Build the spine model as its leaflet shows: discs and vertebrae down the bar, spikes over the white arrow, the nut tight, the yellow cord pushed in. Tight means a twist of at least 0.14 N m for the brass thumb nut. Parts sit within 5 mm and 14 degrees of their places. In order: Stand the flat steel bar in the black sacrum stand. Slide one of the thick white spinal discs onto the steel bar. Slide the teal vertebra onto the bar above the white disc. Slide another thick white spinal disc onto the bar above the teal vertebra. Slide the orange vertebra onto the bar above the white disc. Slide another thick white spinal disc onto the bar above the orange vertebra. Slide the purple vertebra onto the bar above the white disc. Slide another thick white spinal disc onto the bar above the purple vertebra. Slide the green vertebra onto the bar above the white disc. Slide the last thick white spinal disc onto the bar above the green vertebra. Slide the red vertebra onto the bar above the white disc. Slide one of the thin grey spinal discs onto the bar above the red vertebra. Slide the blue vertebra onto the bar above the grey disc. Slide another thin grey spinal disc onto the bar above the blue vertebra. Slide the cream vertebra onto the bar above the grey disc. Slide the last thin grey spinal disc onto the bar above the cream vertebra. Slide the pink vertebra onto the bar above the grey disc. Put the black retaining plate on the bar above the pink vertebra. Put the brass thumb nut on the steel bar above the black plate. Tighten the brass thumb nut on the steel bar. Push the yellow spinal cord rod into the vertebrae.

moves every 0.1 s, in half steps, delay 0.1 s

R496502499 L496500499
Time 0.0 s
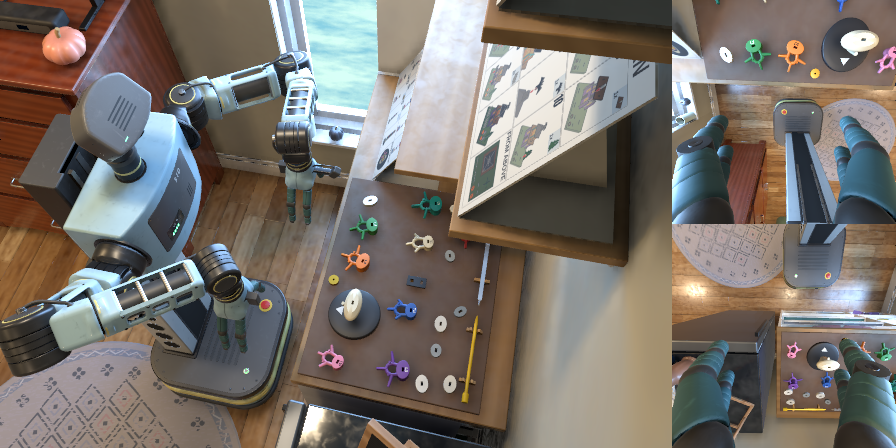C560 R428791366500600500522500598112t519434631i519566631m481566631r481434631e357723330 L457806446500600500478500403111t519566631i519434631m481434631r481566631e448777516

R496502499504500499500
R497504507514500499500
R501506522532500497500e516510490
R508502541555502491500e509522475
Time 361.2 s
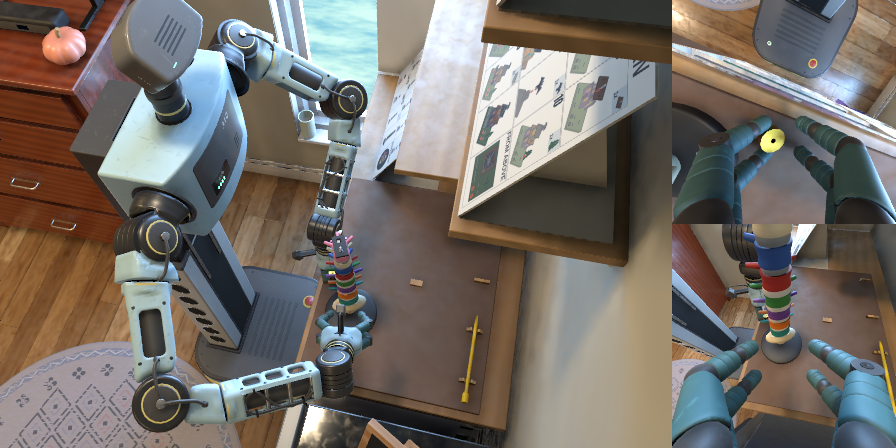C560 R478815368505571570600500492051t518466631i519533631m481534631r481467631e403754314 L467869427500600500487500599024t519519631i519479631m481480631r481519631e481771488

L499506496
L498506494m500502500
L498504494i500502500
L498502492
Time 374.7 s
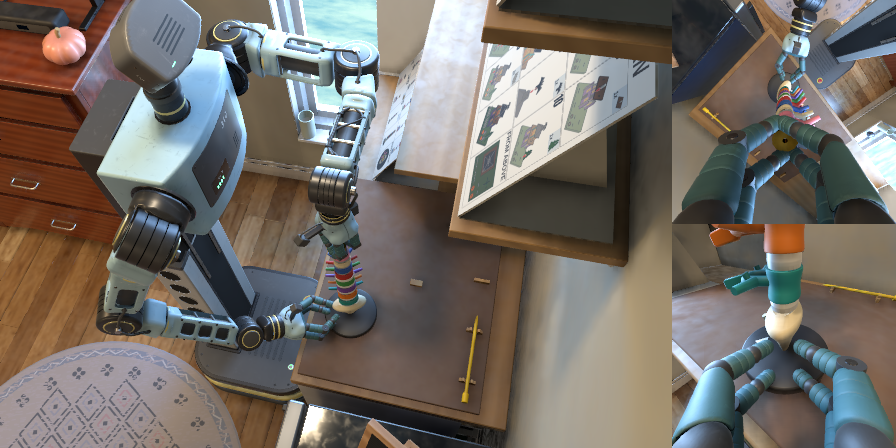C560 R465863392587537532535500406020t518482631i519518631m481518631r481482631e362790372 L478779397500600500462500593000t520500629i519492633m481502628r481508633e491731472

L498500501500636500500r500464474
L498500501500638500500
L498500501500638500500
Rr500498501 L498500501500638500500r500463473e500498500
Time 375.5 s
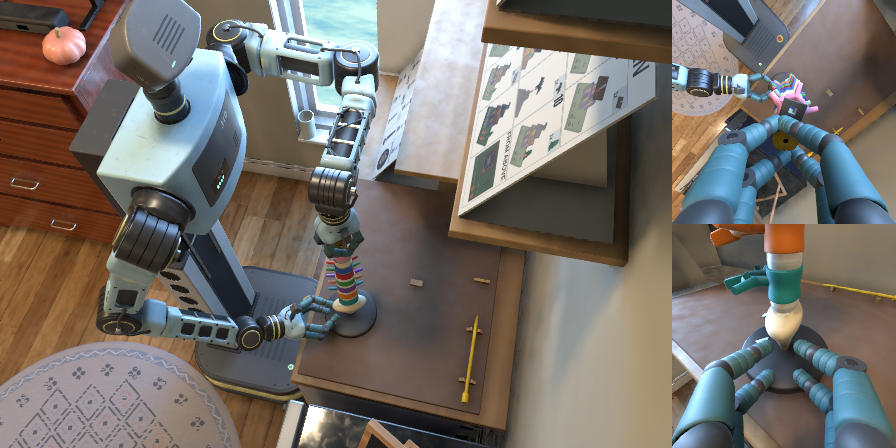C560 R465863392587537532535500406020t518482631i519518631m481518631r481482631e362790372 L478779397500600500596500527000t520500629i519492633m481502628r481510634e491731472

L497500503500638500500e502498499
L497500503500638500500
L499500502499638498500
Rm500503501 L499500502500636500500e502498501
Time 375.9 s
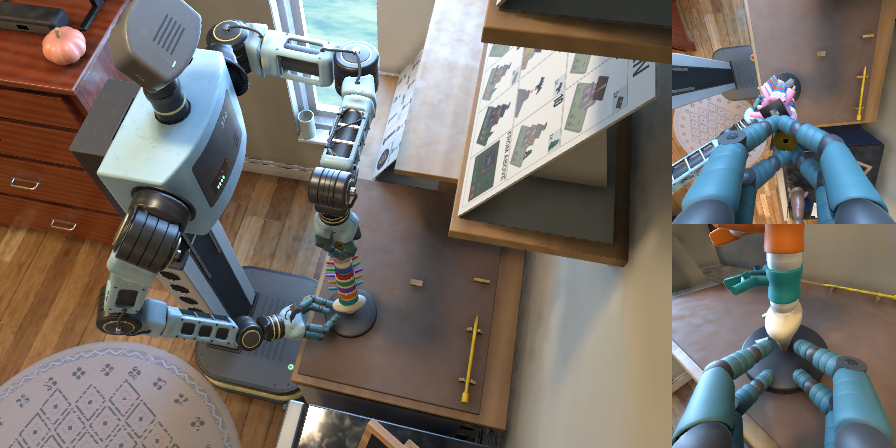C560 R465863392587537532535500406020t518482631i519518631m481518631r481482631e362790372 L478779397500600501584501445000t520500629i519492633m481502628r481510634e491731471

L499500502500636500500
L499500502500628500500
L499500502498590501500
L499498502498546501500
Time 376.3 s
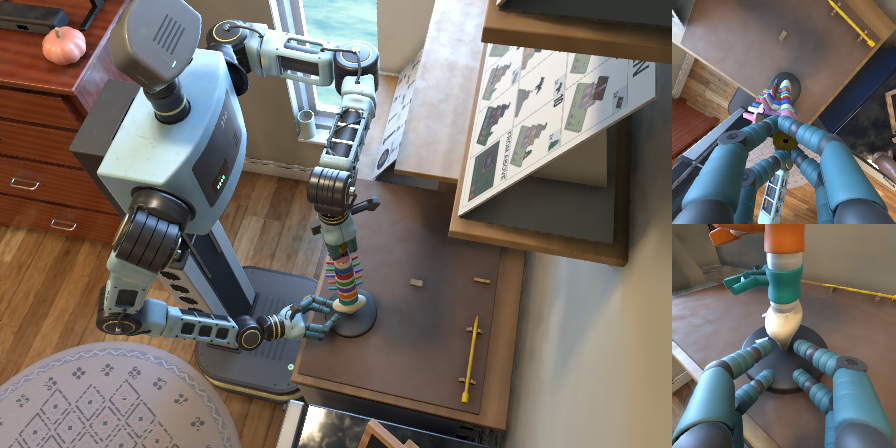C560 R465863392587537532535500406020t518482631i519518631m481518631r481482631e362790372 L478779397500600501519501402000t520500629i519492633m481502628r481510634e491731472

hold
Lt499487493i500530481m500519488r500468480
Lt499488494i500529483m500517489r500470482
hold
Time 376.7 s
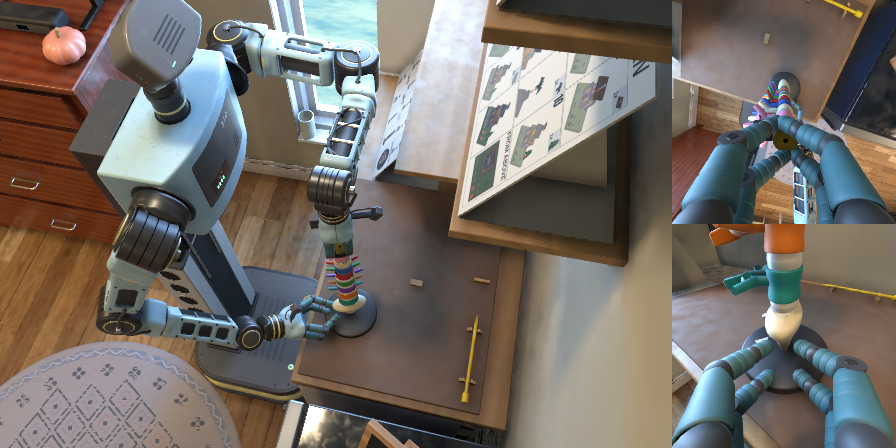C560 R466863392587537532535500406020t518482631i519518631m481518631r481482631e362790372 L478779397500600500507500400000t520500629i519492633m481502628r481510634e491732472

L498500501t499488494i500528483r500470482
Rr500498501 Lt499494497i500521488m500510494r500477487
Lt499506500i500506494m500495500r500493494
Lt499514502i500495498m500484503r500503497
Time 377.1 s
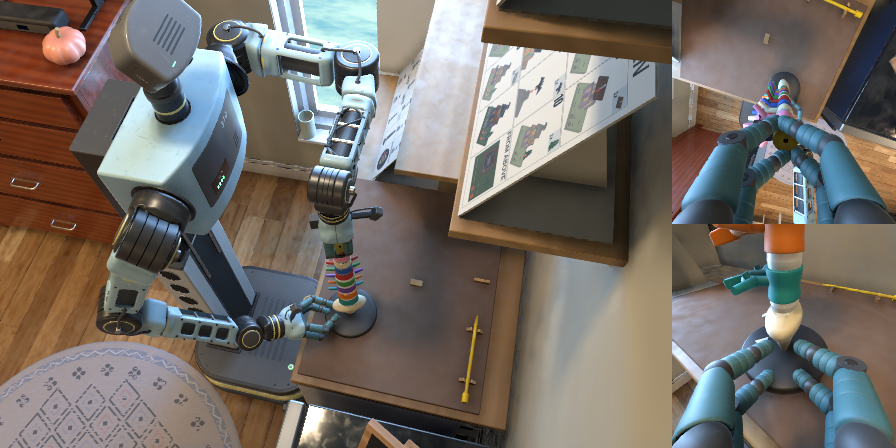C560 R465863392587537532535500406020t518482631i519518631m481518631r481482631e362790372 L478779397500600500507500400000t520500629i519491633m481502628r481510634e491732472

Lt499514502i500494498m500483503r500506498
Lt499511502m500484503r500508500
Lt499507501m500489501
Lt500502500m500497500
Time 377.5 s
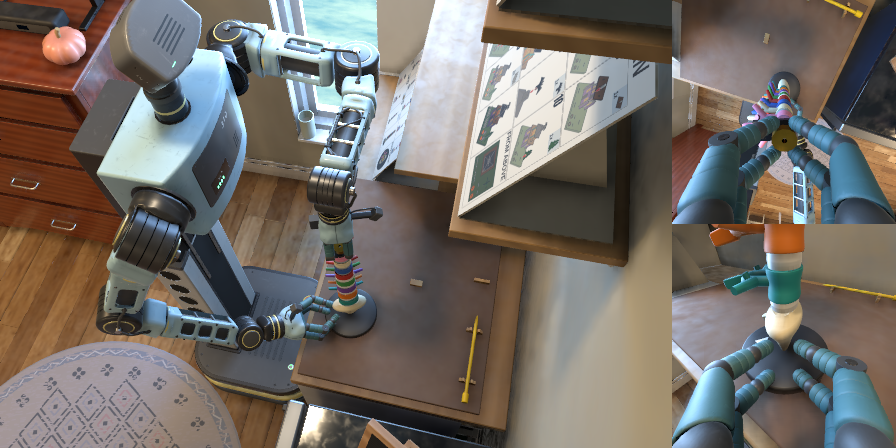C560 R465863392587537532535500406020t518482631i519518631m481518631r481482631e362790372 L478779397500600500507500400012t519515631i519486631m481486631r481514631e491732472

L501498502500494500500
Rm500504501 L501500502500456500500t500499500m500502500e502496499
L499500502500414500500
L498500501500384500500
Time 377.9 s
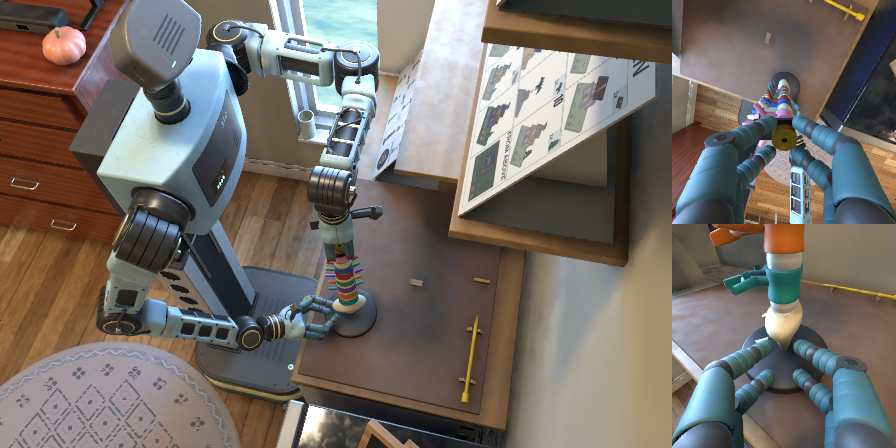C560 R465863392587537532535500406020t518482631i519518631m481518631r481482631e362790372 L478779397500600500522500402014t519516631i519485631m481484631r481515631e491731472

L498498501500374500500e501498498
L500498500500372500500
L500500500500372500500
L501500502500370500500e501498498
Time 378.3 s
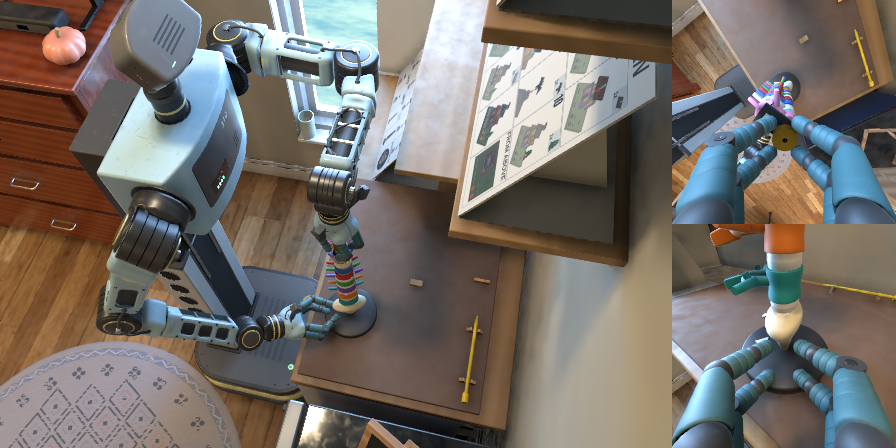C560 R465863392587537532535500406020t518482631i519518631m481518631r481482631e362790372 L478779397500600500583500445014t519515631i519485631m481485631r481516631e491731472

L501500502500370500500
L501500502500370500500
L499500502500372500500
L498498501500372500500e502498499
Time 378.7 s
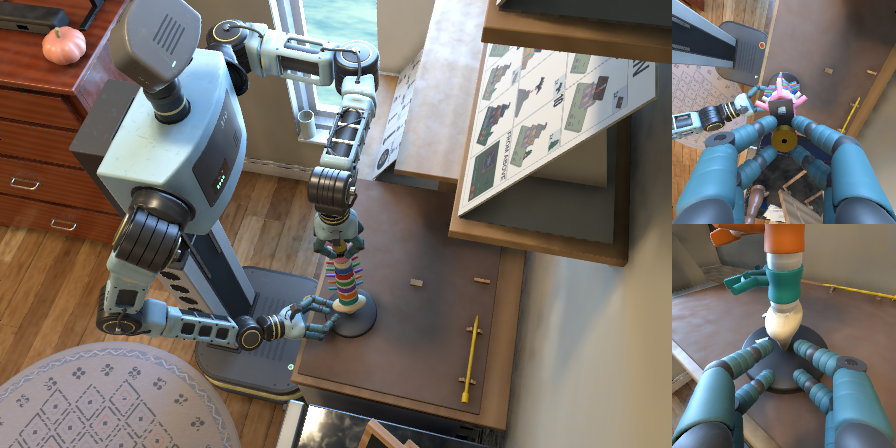C560 R465863392587537532535500406020t518482631i519518631m481518631r481482631e362790372 L478779397500600500598500522014t519515631i519485631m481485631r481516631e491732472

L499498502500370500500
L501500502500370500500
L501500502500370500500e502500501
Rm500503501 L501500502498372501500
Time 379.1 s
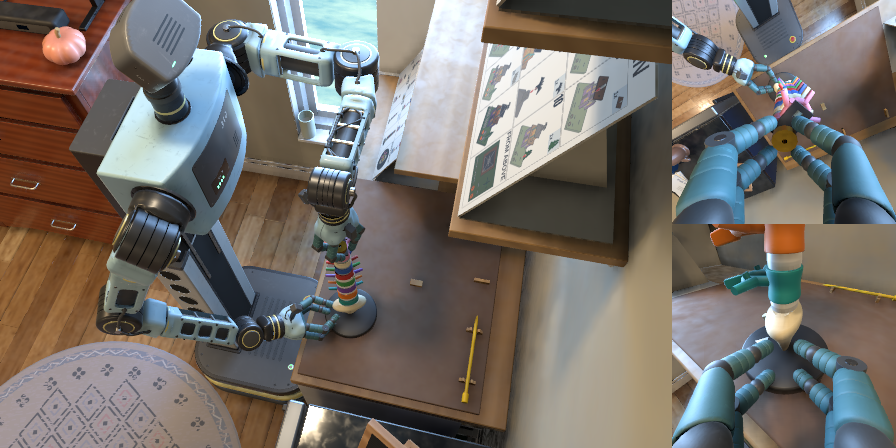C560 R465863392587537532535500406020t518482631i519518631m481518631r481482631e362790372 L478779397500600500553500585014t519515631i519485631m481485631r481516631e491731471

L499498502498372501500
L499498502498370501500e502498501
L499500502500370500500
L499500504500370500500
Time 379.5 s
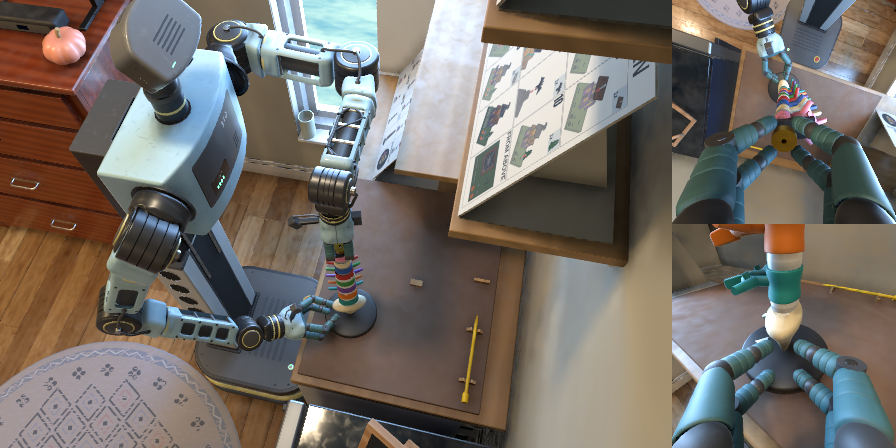C560 R465863392587537532535500406020t518482631i519518631m481518631r481482631e362790372 L478779397500600500476500597014t519515631i519485631m481485631r481516631e491731472

L499500504500372500500e502500501
L499498502500372500500
L499500502500372500500
L499500502498370501500e502498501
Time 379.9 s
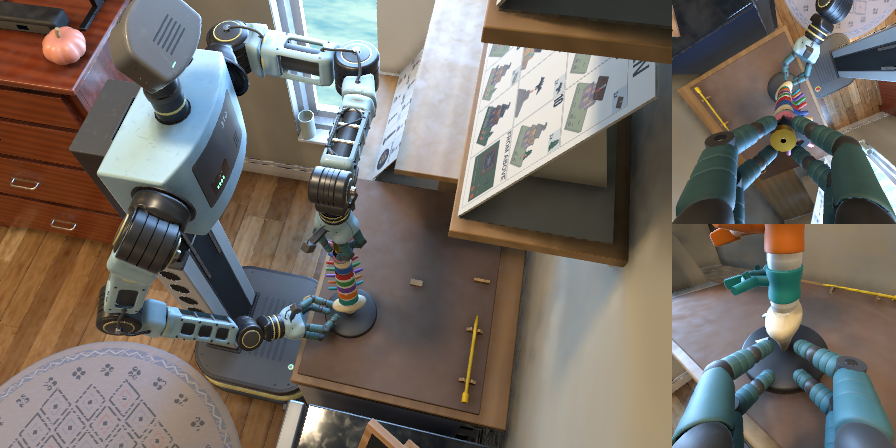C560 R465863392587537532535500406020t518482631i519518631m481518631r481482631e362790372 L478779397500600500414500550014t519515631i519485631m481485631r481516631e491731472

L499500502498370501500
Rm500503500 L499498502500370500500
L499498502500372500500
L496500501500372500500e502498499
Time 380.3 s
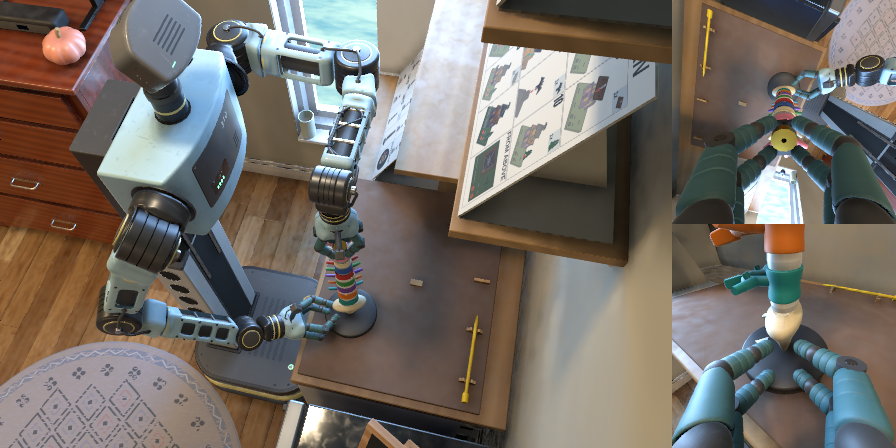C560 R465863392587537532535500406020t518482631i519518631m481519631r481482631e362790372 L478779397500600500404500473014t519515631i519485631m481485631r481516631e491732472

L496500501500378500500
Rm500501501 L499500502500414500500
L499498502
Rm500500501
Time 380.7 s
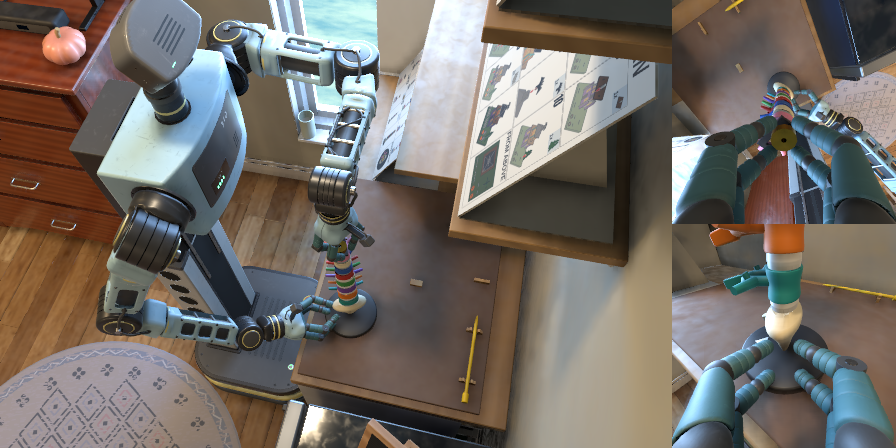C560 R465863392587537532535500406020t518482631i519518631m481520631r481482631e362790372 L478779397500600500440500420014t519515631i519485631m481485631r481516631e491731472

Rr500497500
hold
Rm500499500 Lt500495500i500504500m500504500r500496500
hold
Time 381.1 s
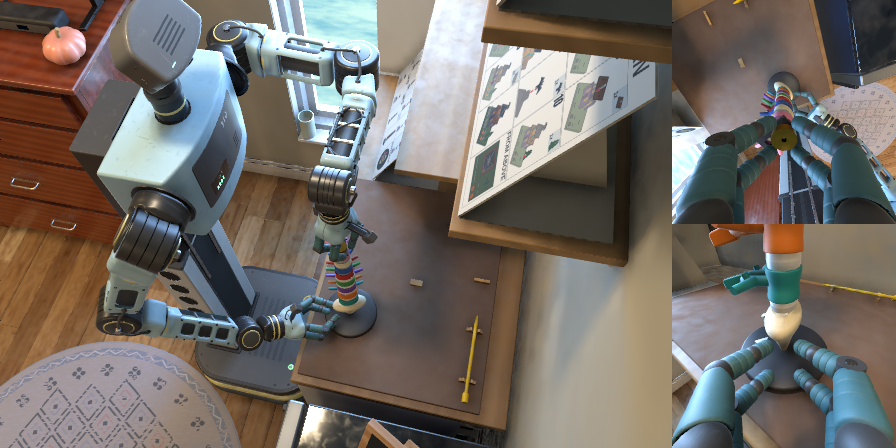C560 R466863392587537532535500406020t518482631i519518631m481519631r481481631e362790372 L478779397500600500442500419013t519515631i519485631m481485631r481515631e491731472

Rr500499501 Lt500495500i500504500m500505500r500496500
Lt500495500i500504500m500505500r500496500
Lt500495500i500504500m500505500r500496500
Lt500495500i500504500m500505500r500496500
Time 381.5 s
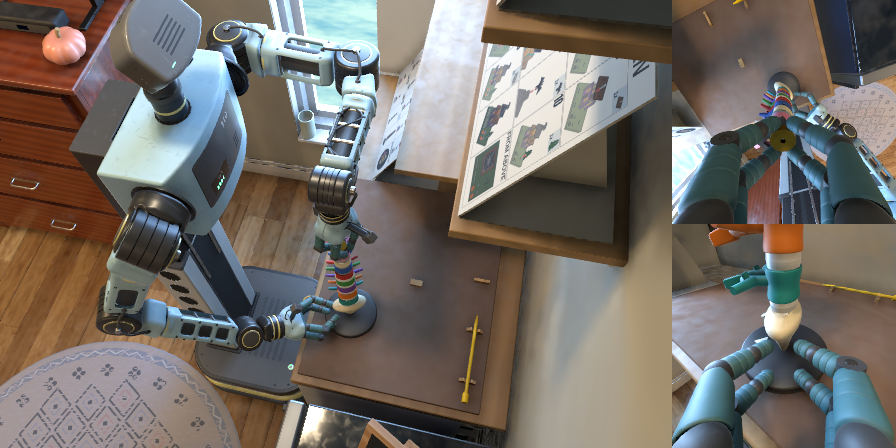C560 R465863392587537532535500406020t518482631i519518631m481519631r481481631e362790372 L478779397500600500441500419002t519508631i519490631m481491631r481510631e491731472

Rm500499500 L499500502500506500500t500496500i500505500m500505500r500496500
Rr500499501 L499500502500544500500i500505500r500496500
L501500502500586500500t500498499i500501499m500502499r500499499
Rm500498500r500500501 L501500502500616500500t500490495i500513493m500513493r500487494e502498499
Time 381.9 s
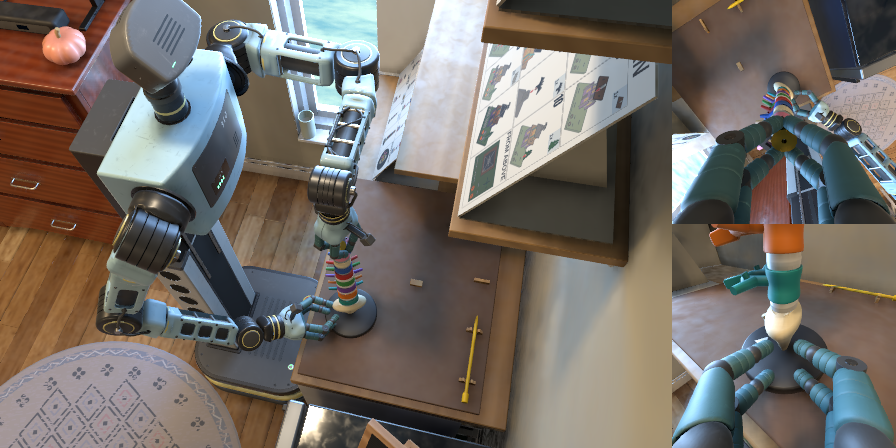C560 R465863392587537532535500406020t518482631i519518631m481519632r481481631e362790372 L478779397500600500424500435000t519506632i519492632m481494632r481508631e491732472

L501500502500626500500t500483489i500525484m500524484r500476485
Rm500498499r500499500 L501500502500628500500t500478486i500532477m500531477r500468478
R499502504r500500499 L501500502500630500500m500530479
Rm500497499 L501498502498630501500t499483489i500529479r500470479e502498501
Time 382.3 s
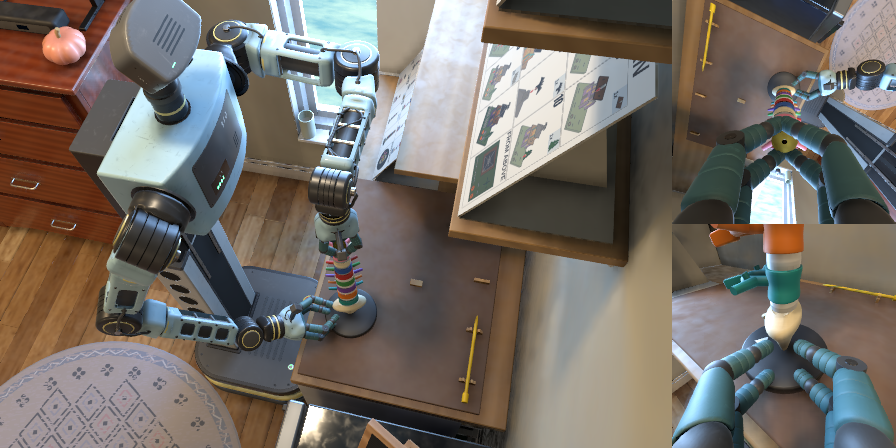C560 R465863392587538532535500406020t518482631i519518631m481519631r481481631e362790371 L478779397500600500400500507000t520501629i519494630m481496629r481506630e491732472

L499498502498630501500
R499502502 L499498502500628500500
L499498502500628500500i500530479
R499504502r500501501 L499498502500630500500e499496498
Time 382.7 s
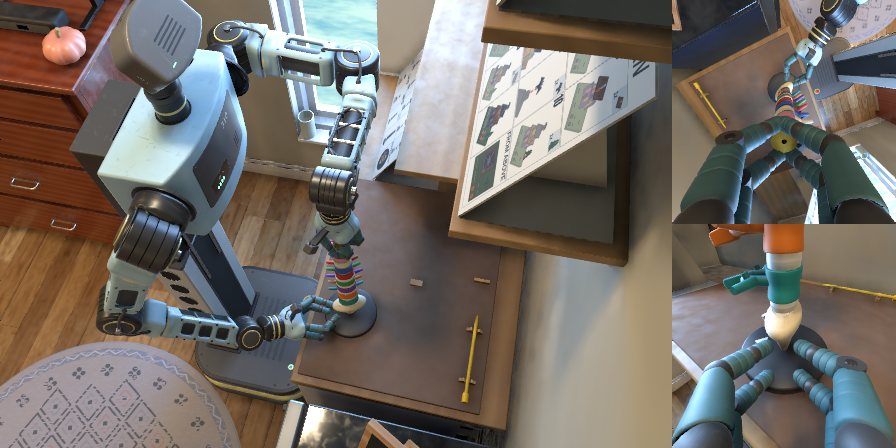C560 R466863392587538532535500406020t518482631i519518631m481518631r481481631e362790372 L478779397500600500435500576000t519500628i519494630m481497630r481507630e491732472

L498498501500630500500
L498498501500630500500
L498500501500630500500
Rr500501500 L501500502500630500500i500532478e502498499
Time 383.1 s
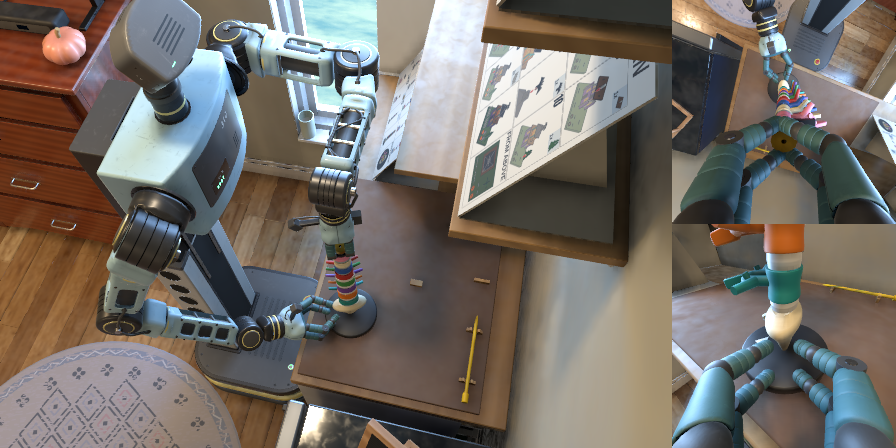C560 R465863392587537532535500406020t518482631i519518631m481517631r481482631e362790372 L478779397500600500510500599000t519499627i519493631m481497630r481507630e491732472

L498498501500630500500t499485491
L498498501500628500500
Rm500499500 L498498501500628500500
R499502502 L499500502500630500500e502498499
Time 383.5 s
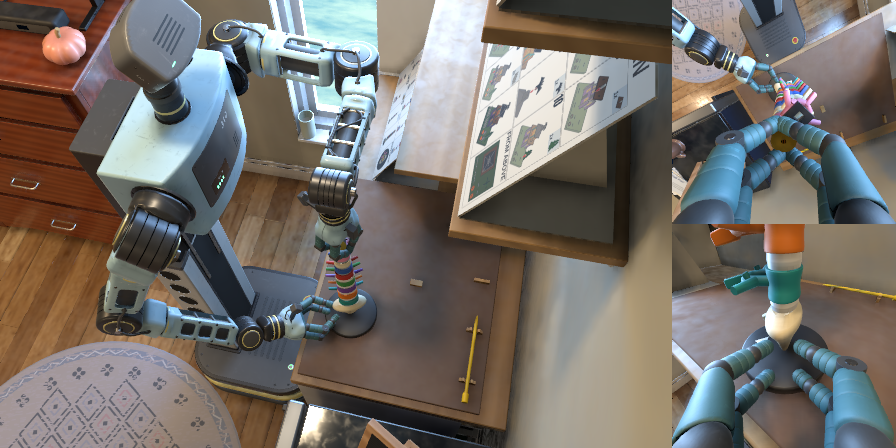C560 R465863392587537533535500406020t518482631i519518631m481517631r481482631e362790372 L478779397500600500578500562000t519499627i519492632m481497630r481507630e491732472

L499500502500630500500i500533476
L499498502500630500500
L497498503500630500500
L497498503500630500500e502498499
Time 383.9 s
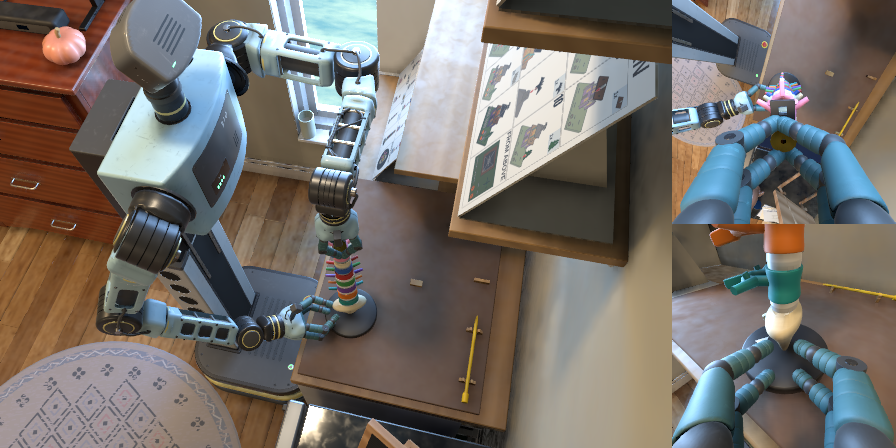C560 R465863392587538532535500406020t518482631i519518631m481517631r481482631e362790372 L478779397500600500599500487000t519499627i519491632m481497630r481507630e491732472

R499504502 L497498503500628500500
Rm500500499 L499498502499628498500
L499498502500630500500
L499498502500630500500e501496502
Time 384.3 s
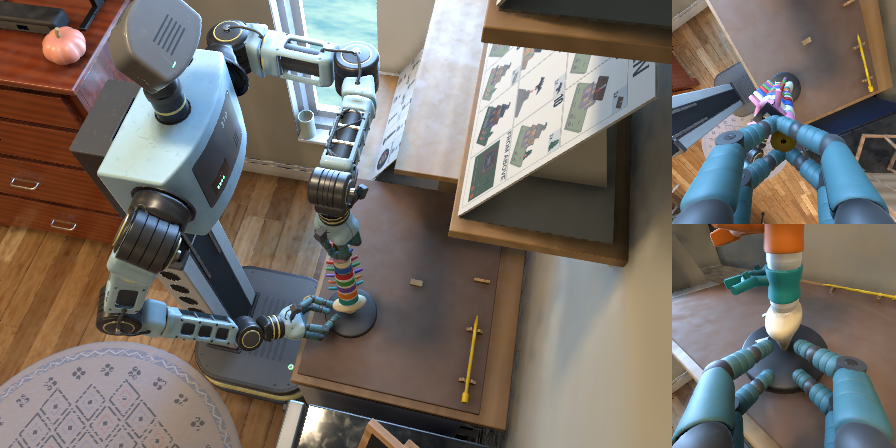C560 R465863392587537532535500406020t518482631i519518631m481517631r481482631e362790372 L478779397500600500560500420000t519499627i519491632m481497630r481507630e491732471

Rm500500501 L499498502500622500500
L499498504498584501500
Rr500501500 L499498504498542501500
Rm500501501
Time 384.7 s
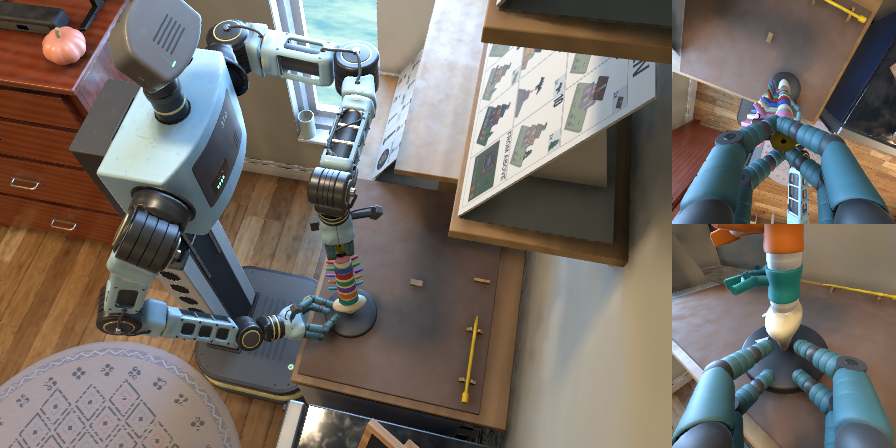C560 R465863392587537532535500406020t518482631i519518631m481517631r481482631e362790372 L478779397500600500508500400000t519499627i519491632m481497630r481507630e491731472

L499498502t499490495i500527483m500522486r500477486
Rr500501499 Lt499491496i500526485m500520488r500478488
Rm500502500 Lt499492496i500525485r500479488
R499504502500500500500 Lt499498499i500517490m500513492r500485492
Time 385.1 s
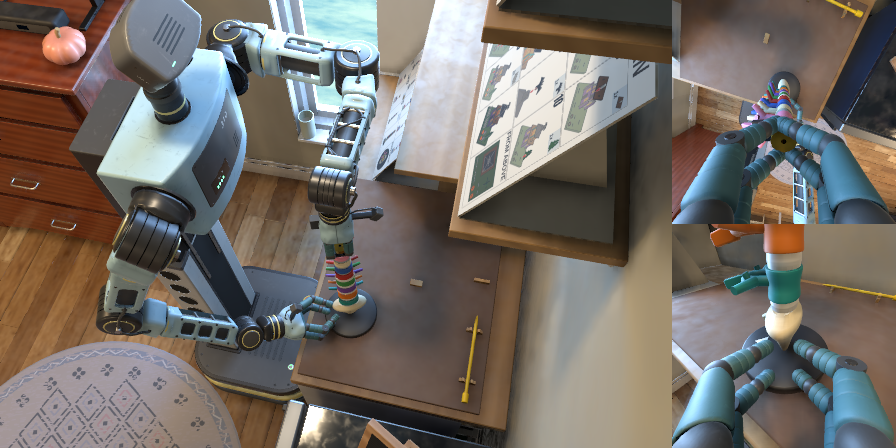C560 R465863392587537532535500406020t518482631i519518631m481517631r481482631e362790372 L478779397500600500507500400000t519499627i519492632m481496630r481507630e491731472

Lt499508502i500504496m500500498r500498498
Rr500501500 Lt499515504i500495499m500490501r500507501
Rm500502501 Lt499516504i500491501m500489502r500508501
Lt499514503i500489502m500490502r500508501
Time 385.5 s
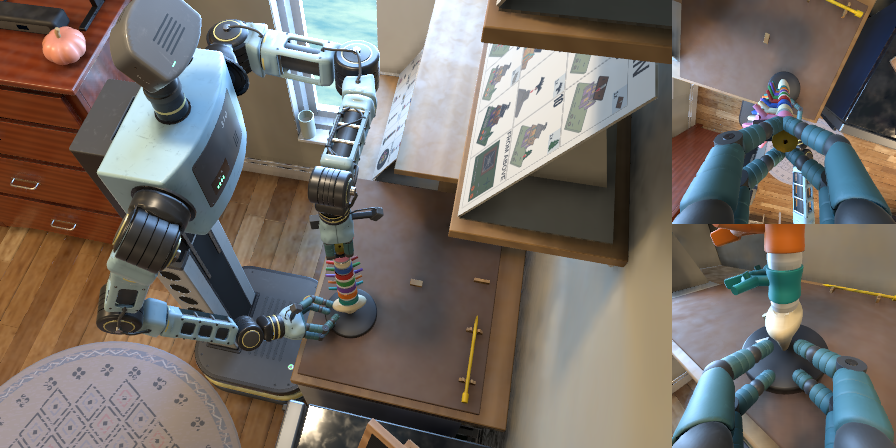C560 R465863392587537532535500406020t518482631i519518631m481517631r481482631e362790372 L478779397500600500507500400004t519511631i519490630m481490630r481511631e491731472

Rm500502501 Lt500509501i500494501m500493501r500505500
Lt500502500i500498500m500497500r500502500
L498500501500494500500t500498500
Rm500503501 L498500501500456500500m500501500
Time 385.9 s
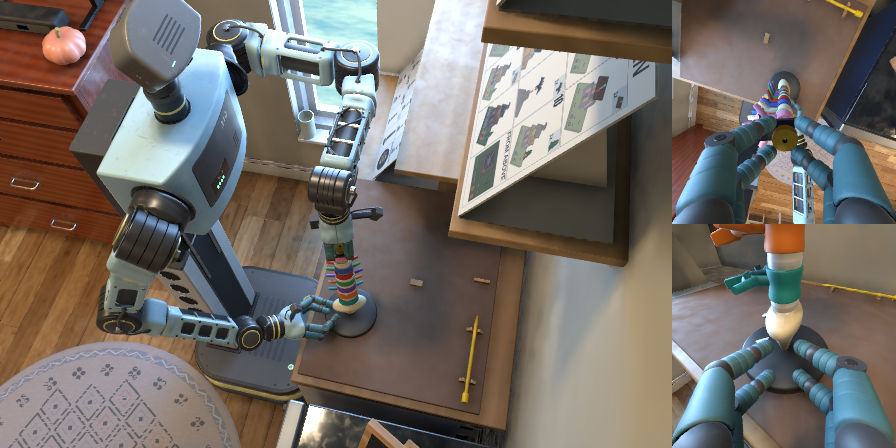C560 R465863392587537532535500406020t518482631i519518631m481518631r481482631e362790372 L478779397500600500508500400016t518517632i519485631m481484631r481516631e491731472

Rr500500501 L498500501500414500500r500499500
L498500501500384500500e501498498
L498500501500374500500
L500500500500372500500
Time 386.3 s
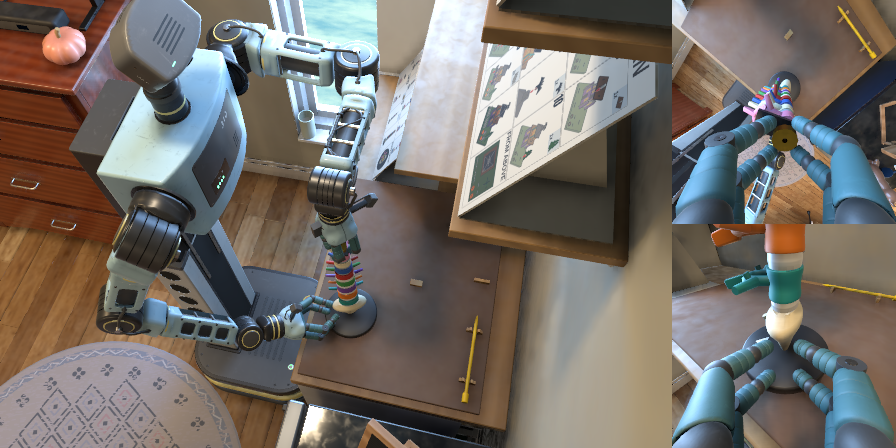C560 R465863393587537532535500406020t518482631i519518631m481518631r481483631e362790372 L478779397500600500564500423014t518516632i519485631m481485631r481515631e491731472

Rm500503501 L501498502500372500500e501498498
L501498502500370500500
Rr500499500 L501500502500370500500
L500500500500370500500e501498498
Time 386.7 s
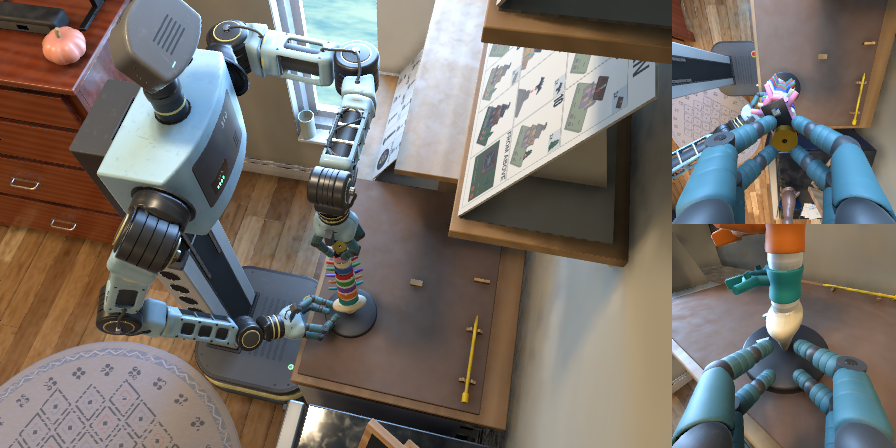C560 R465863393587537533535500406020t518482631i519518631m481518631r481483631e362790372 L478779397500600500600500492014t518516632i519485631m481485631r481515631e491731472

L500500500501372502500
L500498500501372502500
Rr500498501 L501500502500370500500e502498499
L501500502500370500500
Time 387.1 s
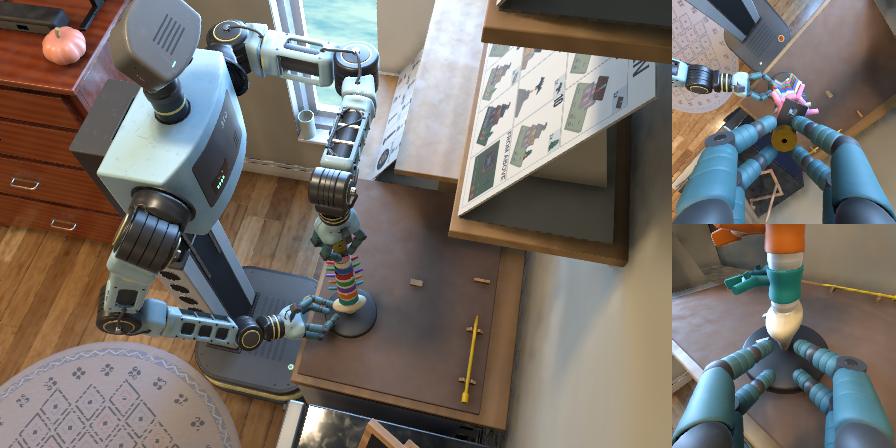C560 R465863392587537532535500406020t518482631i519518631m481518631r481483631e362790372 L478779397500600500575500566014t518516632i519485631m481485631r481515631e491731472

Rm500503502 L499500502500370500500
L499498502500372500500
L499498502500372500500e502498501
Rr500498500 L501500504500370500500
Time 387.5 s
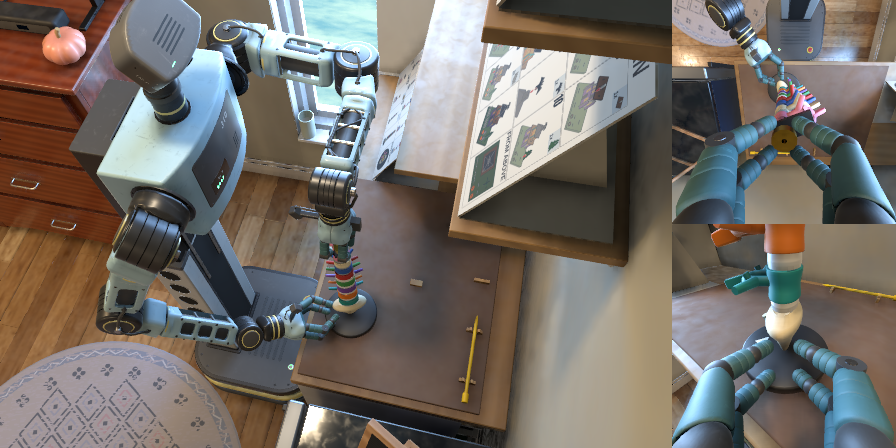C560 R465863392587537532535500406020t518482631i519518631m481517631r481482631e362790372 L478779397500600500506500600014t518516632i519485631m481485631r481515631e491731472

Rm500504501 L501500504500370500500
L501500504500370500500e503498503
R501502502 L499500502498372501500
L499500502498372501500
